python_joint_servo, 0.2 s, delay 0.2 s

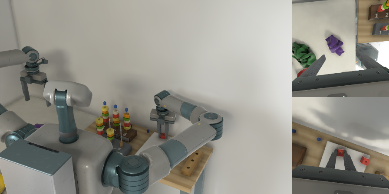R joints 91 27 -95 90 -98 80 -123, 695 -116 28, 17 2 -98, 13 -99 0, 25. L joints -8 116 15 112 117 -86 27, 446 495 229, 0 0 -100, 0 -100 0, 128. Torso joints 613. Base. Camera -693 -616 1090, 80 35 -49, 40 -91 1
right.servo_j([1.587, 0.477, -1.658, 1.579, -1.707, 1.391, -2.149])
right.gripper.move(0.025)
left.servo_j([-0.138, 2.030, 0.269, 1.961, 2.033, -1.498, 0.469])
left.gripper.move(0.128)
torso.move(0.613)
base.move(0.000, 0.000, 0.000)

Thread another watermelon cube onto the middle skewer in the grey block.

right.servo_j([1.671, 0.428, -1.616, 1.654, -1.643, 1.487, -1.984])
right.gripper.move(0.024)
